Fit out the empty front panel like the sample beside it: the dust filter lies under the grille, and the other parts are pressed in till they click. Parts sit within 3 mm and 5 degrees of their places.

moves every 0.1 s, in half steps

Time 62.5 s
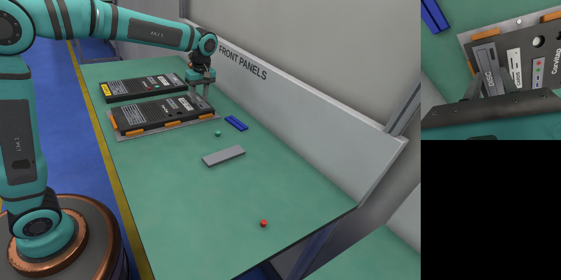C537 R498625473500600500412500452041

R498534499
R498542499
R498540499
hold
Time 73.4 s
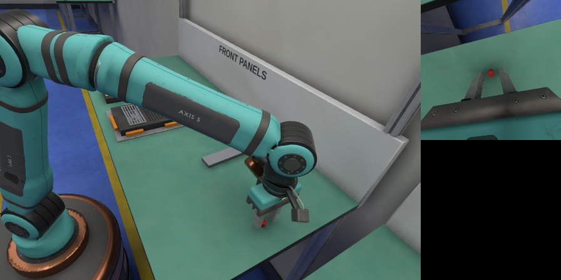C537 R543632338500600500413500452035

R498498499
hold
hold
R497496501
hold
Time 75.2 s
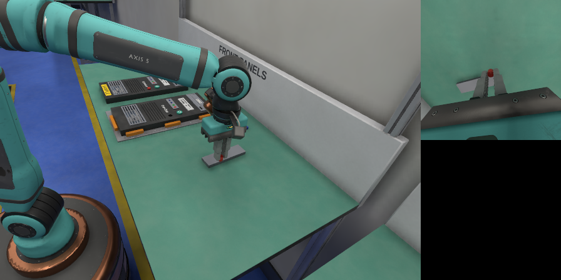C537 R514617382501600500413500452013

R415498625
R415498625
R415498625
R417500626
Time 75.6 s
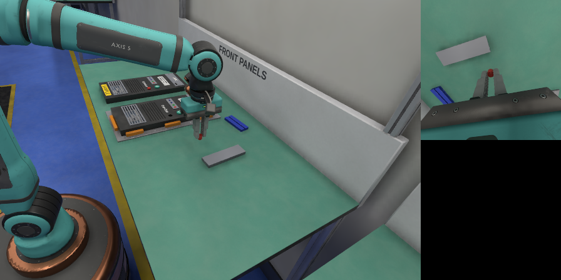C537 R499617405501600499413500452013

R417500626
R415500625
R416500623
R420512619
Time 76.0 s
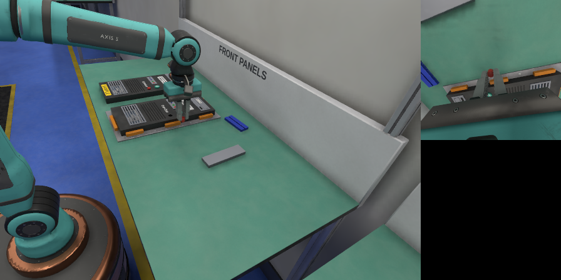C537 R483617429501600499412501452013

R429524607
R445530581
R463528554
R481520527
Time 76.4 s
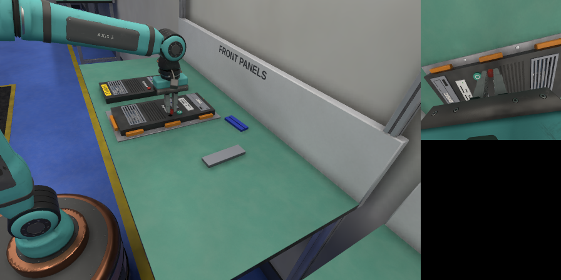C537 R473622445501600500413500452013

R494508510
hold
hold
hold
R498502499
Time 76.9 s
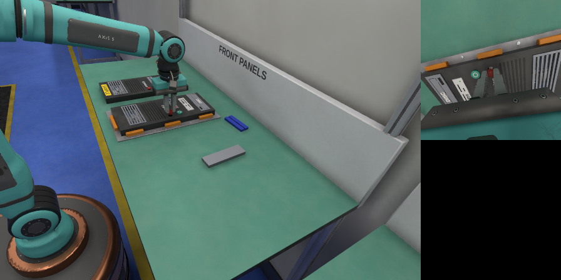C537 R472623447500600500413500452013

R499508497
R499516497
R499522497
R498534499
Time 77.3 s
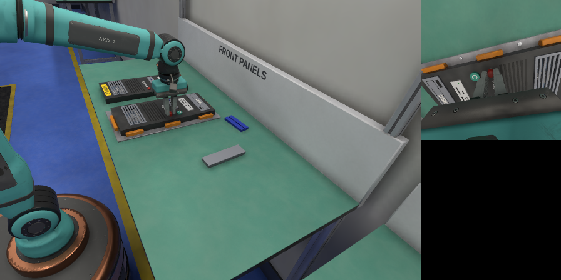C537 R472626446500600500413500452013

R498542499
R498536499
hold
R498520499
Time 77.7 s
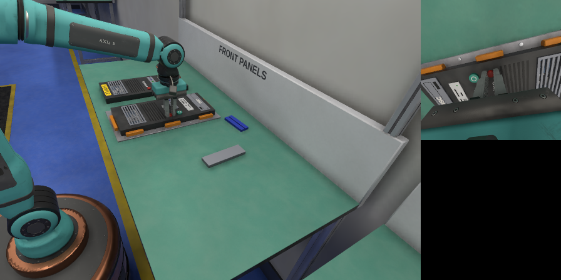C537 R472627446501600500413501451013

R498504499
R498498499
R498496499500500500510
R498494499
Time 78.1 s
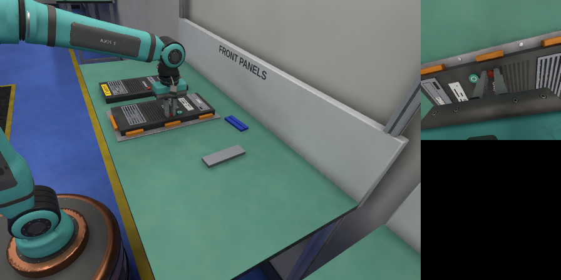C537 R472627446500600500413500451015

hold
hold
hold
hold
R499480497
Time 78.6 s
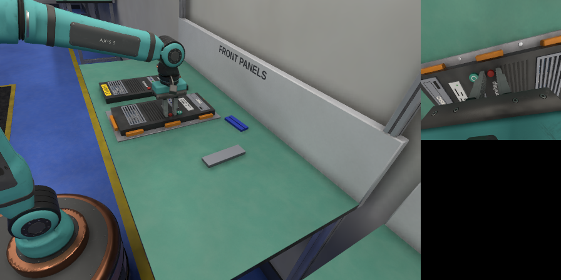C537 R472627446500600500413500451023

R499458497
R498428499
R498410499500500500540
R498398499500500500540
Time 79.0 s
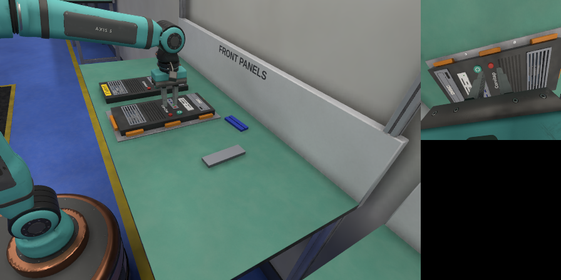C537 R472613446500600500413500451038

R498398499500500500540
R498412499500500500540
R498432499500500500540
R499460497500500500522
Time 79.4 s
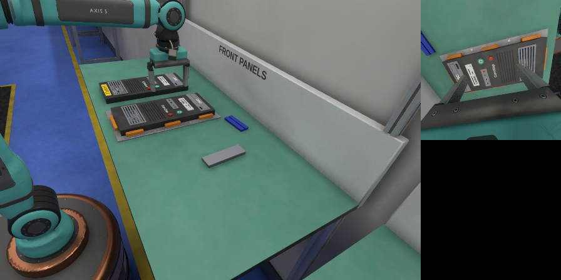C537 R472598446500600500413501451110

R499482497
hold
hold
hold
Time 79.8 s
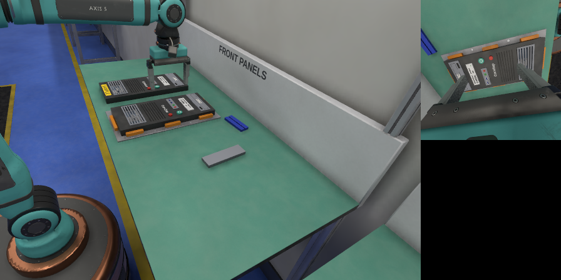C537 R472597446500600500413500451110

R498498499
hold
hold
hold
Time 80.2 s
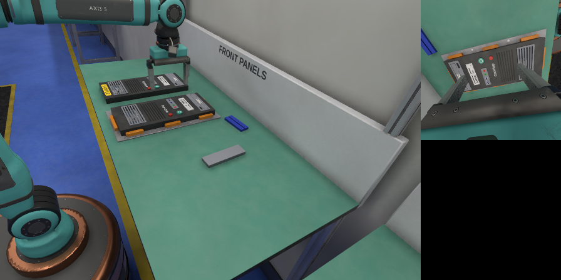C537 R472597446500600500413500451110

done
